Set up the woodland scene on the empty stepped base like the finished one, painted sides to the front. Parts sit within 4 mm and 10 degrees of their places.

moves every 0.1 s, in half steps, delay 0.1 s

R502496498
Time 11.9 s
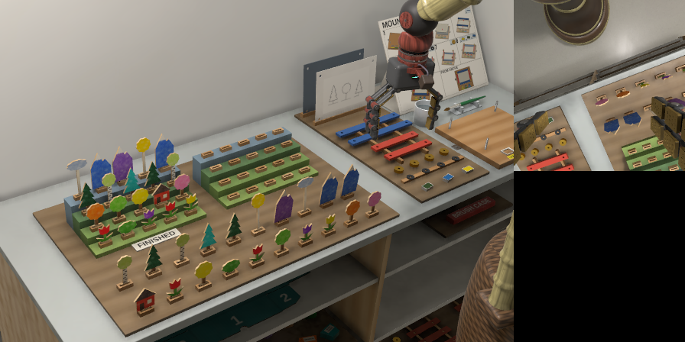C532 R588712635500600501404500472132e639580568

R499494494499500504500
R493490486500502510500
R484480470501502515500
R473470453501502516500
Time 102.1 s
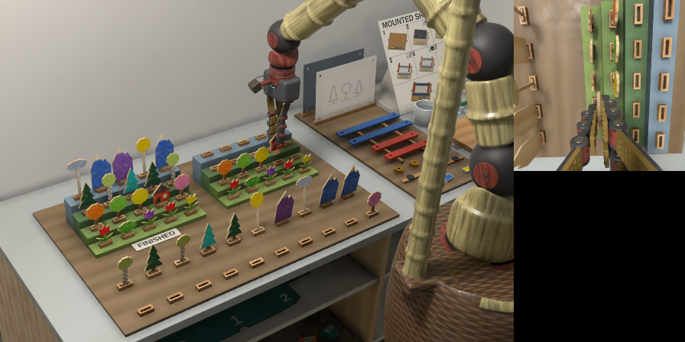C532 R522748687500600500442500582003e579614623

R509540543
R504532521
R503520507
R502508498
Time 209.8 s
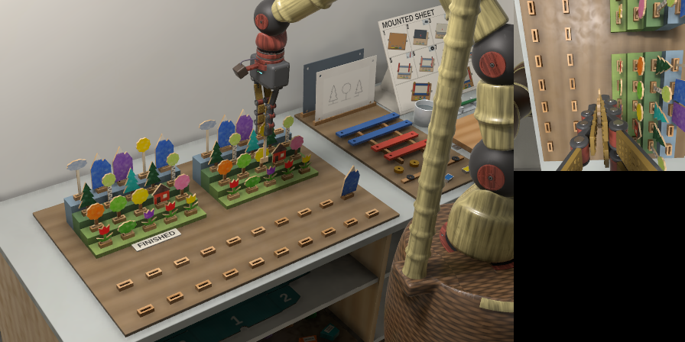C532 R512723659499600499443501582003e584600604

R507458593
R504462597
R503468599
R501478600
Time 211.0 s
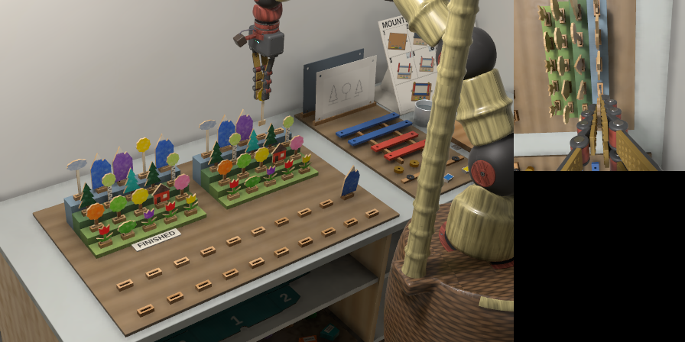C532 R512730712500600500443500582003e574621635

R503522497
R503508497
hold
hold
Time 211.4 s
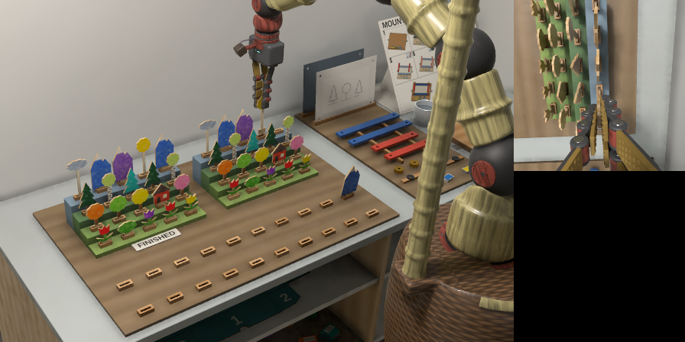C532 R512735712500600500442499582003e573624637

hold
R500504498
R500512498
R502516498
R502512498
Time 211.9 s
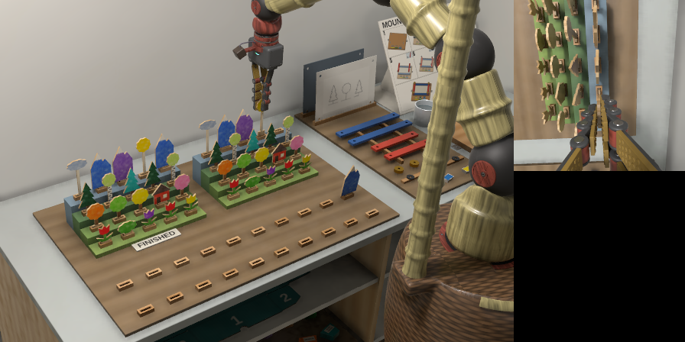C532 R511738712500600500442499582003e573625637

R504508499
R504504499500502500500
R502500498500508500500
R502498498500512500500
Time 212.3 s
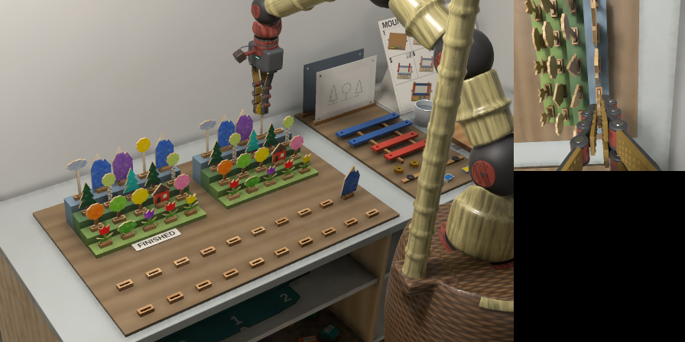C532 R511740712500600500444500583003e572626638

hold
hold
R502496498
R502496498502502500518
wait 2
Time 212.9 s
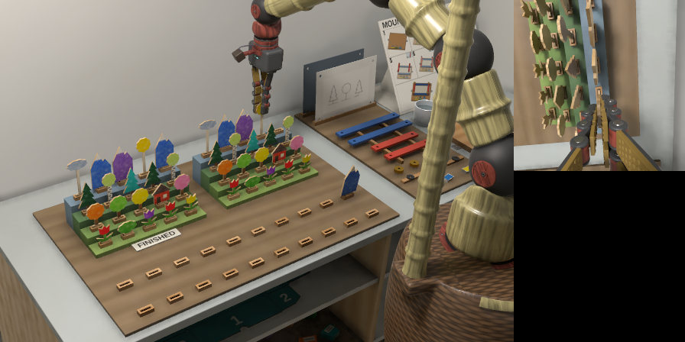C532 R511740712500600500447500585003e572626638

hold
hold
hold
hold
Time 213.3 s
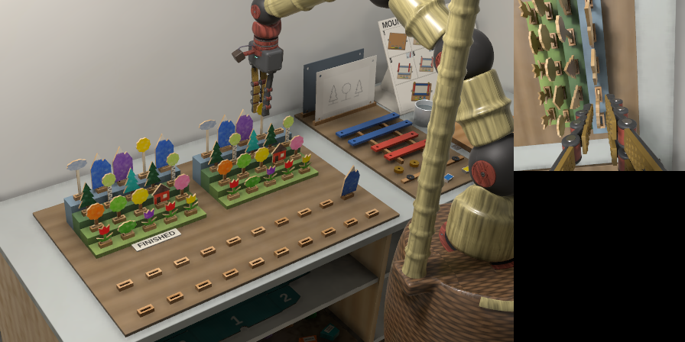C532 R511740713500600501447499585022e572626638

hold
R502494498500500500518
R502484498
R502470498
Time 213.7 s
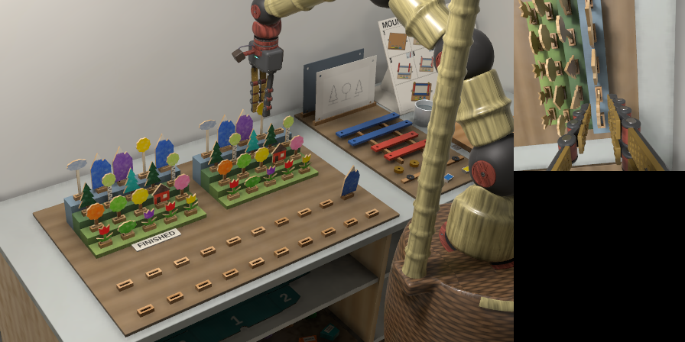C532 R511740712500600501447499585024e572626638

R505446497
R507426495500498502500
R514424493
R524438485498498500500
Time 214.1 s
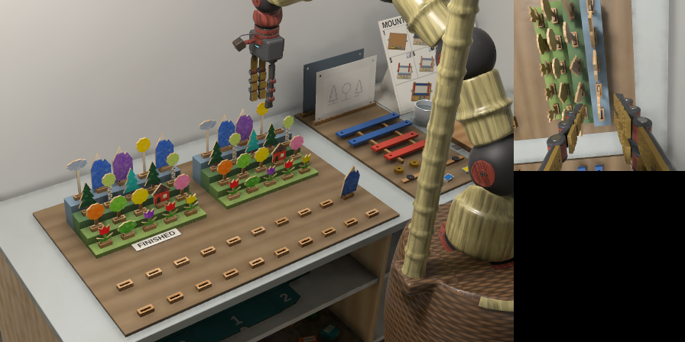C532 R512730712499600501447499585042e575621635

R543464470
R562488458
R577510447500498500500
R582522442
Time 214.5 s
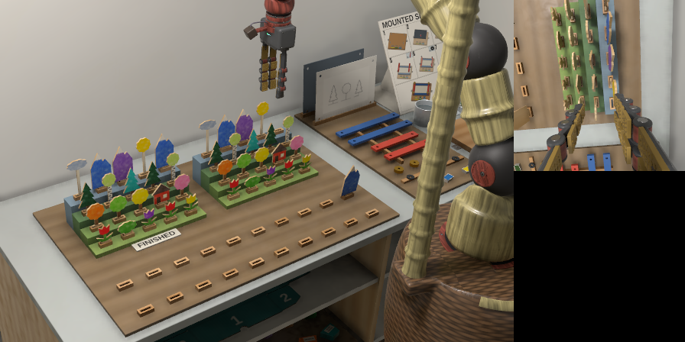C532 R520722706499600500446500584042e581613629

R582532440
R580538443498498498500
R580542443
R580542443498498500500
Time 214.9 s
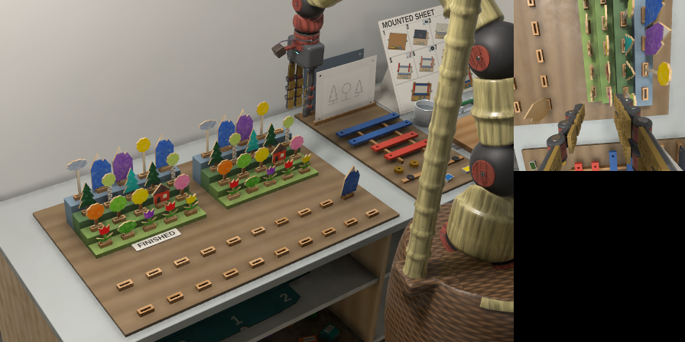C532 R537729694499600500445499584042e591605621

R580542443
R580542443500498500500
R575542444
R570540448
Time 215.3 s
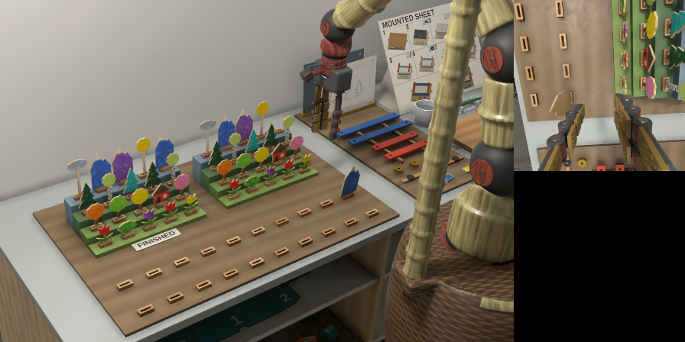C532 R554739682499600500444499583042e598602615

R559536455498498498500
R546530467
R531520480
R519512486
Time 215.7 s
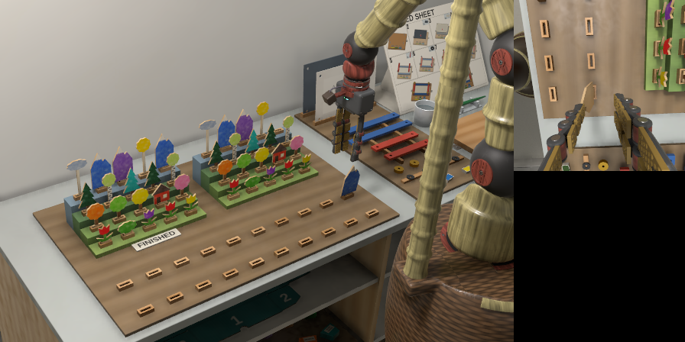C532 R566748672499600500443500582042e602601613

R509504494
R505500497
hold
hold
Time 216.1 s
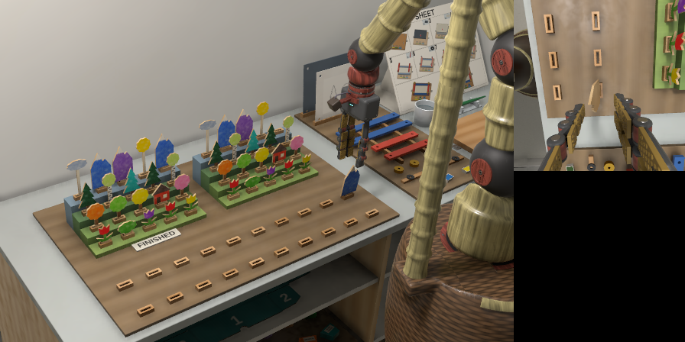C532 R569750671500600499443500582042e603601613

R502504498
R502514498
R502528498
R502538498
R502540498
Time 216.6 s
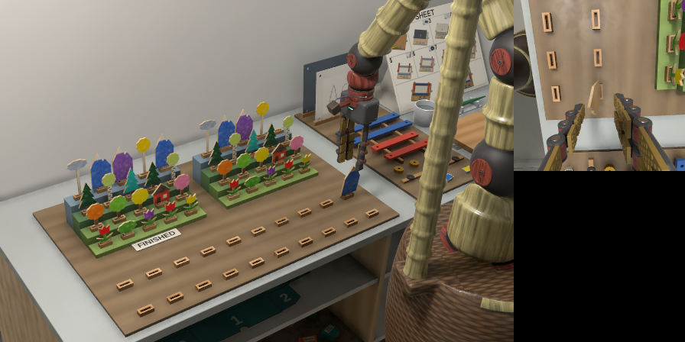C532 R569754671500600499443500582042e601603615

R503532497
R502518498
R502508498
R502504498
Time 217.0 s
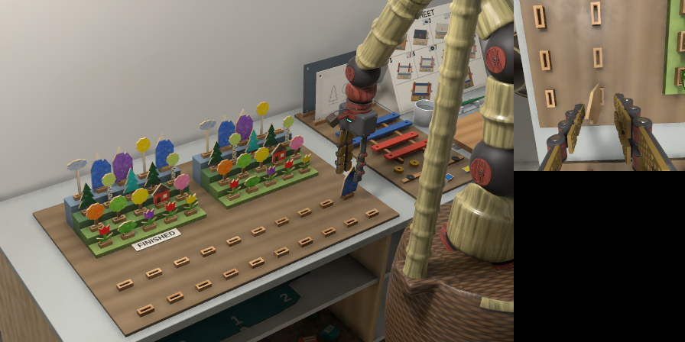C532 R569762671500600499443501582042e599607619

hold
hold
R502496498500500500460
R502496498500500500460
R502496498500498500460
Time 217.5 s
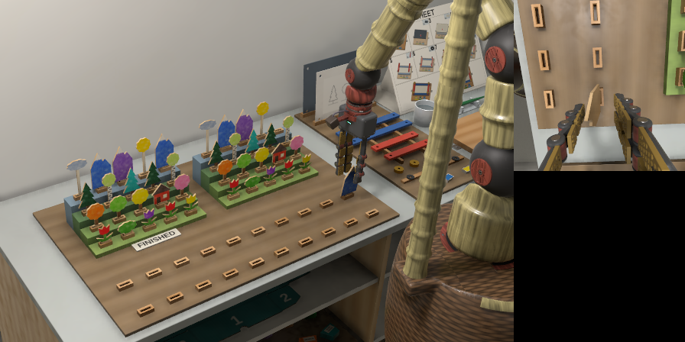C532 R569762671500600499443500582042e599607620

hold
R502498498500500500462
hold
hold
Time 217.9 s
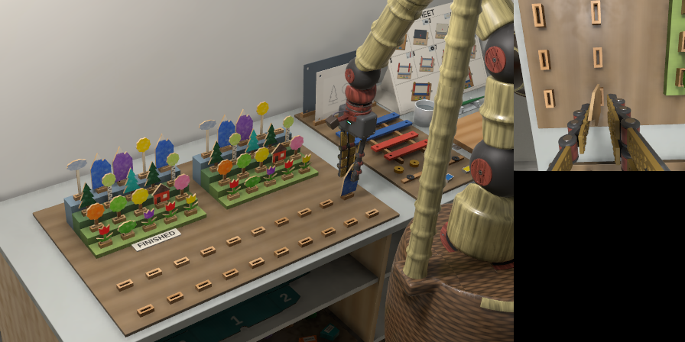C532 R569762671500600499442501582018e599607620

R502496498
hold
Re494494511
R502494498
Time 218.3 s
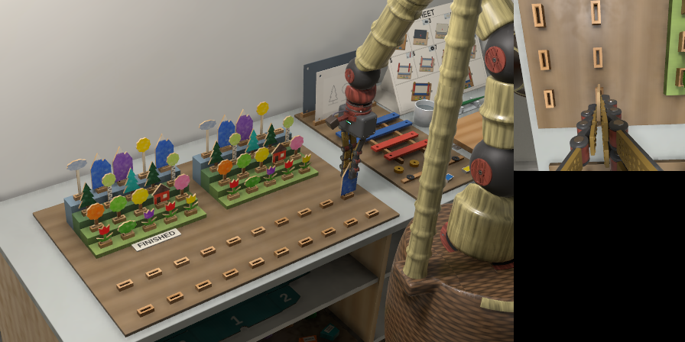C532 R569762671500600499442501582003e599607620

R502486498
R502472498
R502446498
R500426502
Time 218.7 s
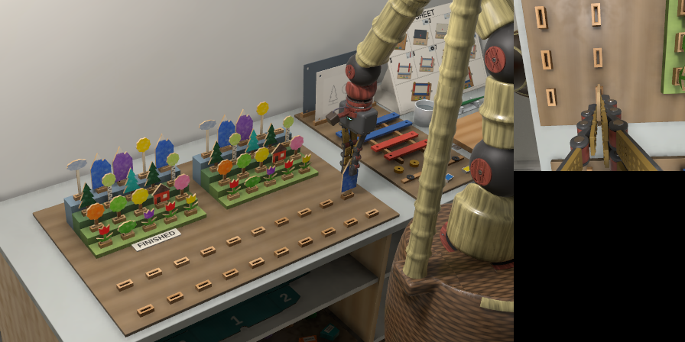C532 R569759671500600499442501582003e599605619

R488416516
R475418530500500500500
R459422547
R451430555
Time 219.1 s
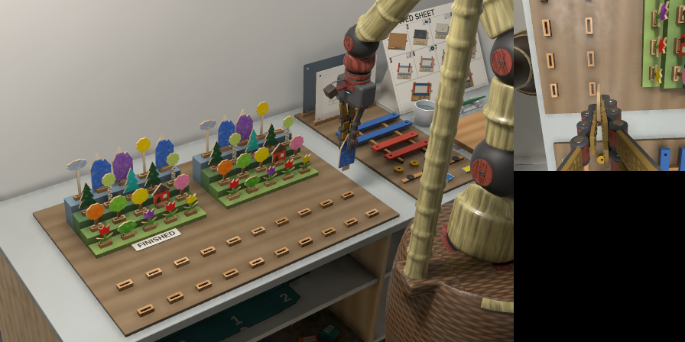C532 R565741675500600500442500582003e603599611

R446436560
R444440564
R441444565
R441448565502500502500
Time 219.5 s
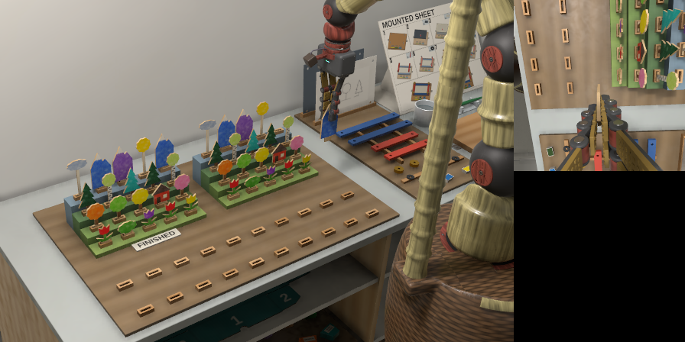C532 R552728689500600499443501582003e599599615

R441454567
R438460569
R436472572
R436486572
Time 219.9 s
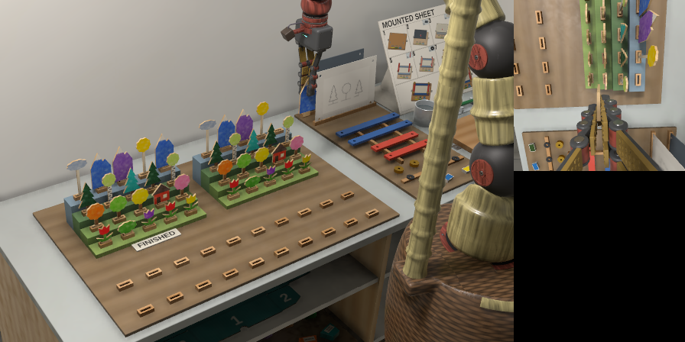C532 R539719704500600499443500582003e593604623

R442508563
R452528551
R465554538
R478570526
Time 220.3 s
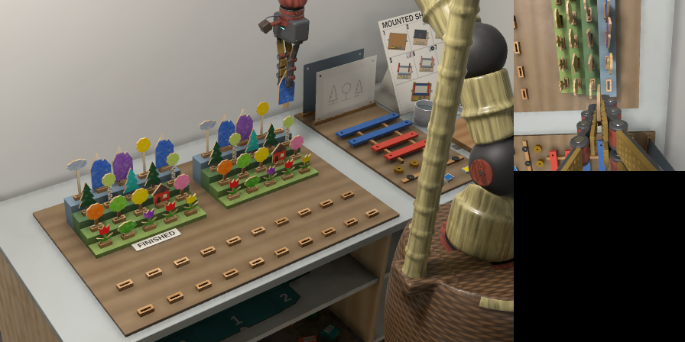C532 R526723718500600499443501582003e583615635

R489570512
R497558503
R502540498
R504522499
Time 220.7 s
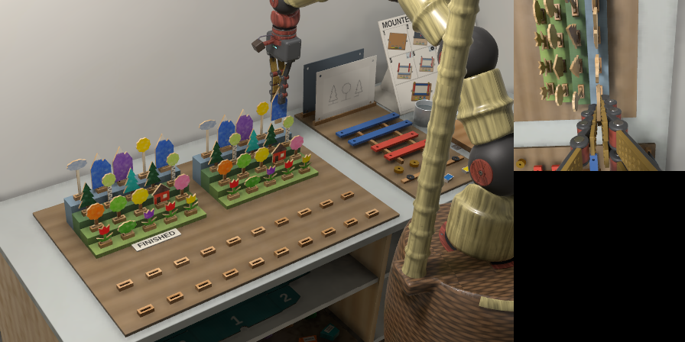C532 R523737720500600500443500582003e579624641

R504508499
hold
hold
hold
R502504498
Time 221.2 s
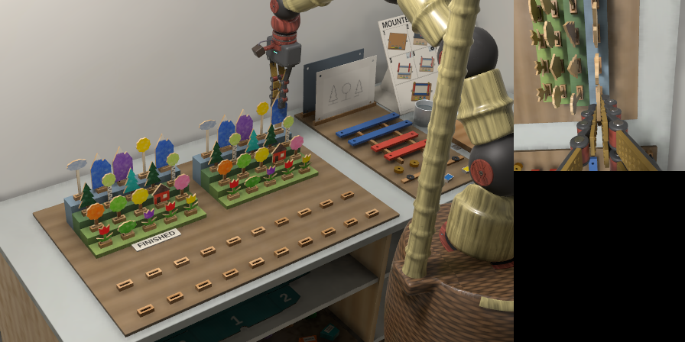C532 R523739721499600500443500582003e578625642

R502512498
R504516499
R504512499
R502508498
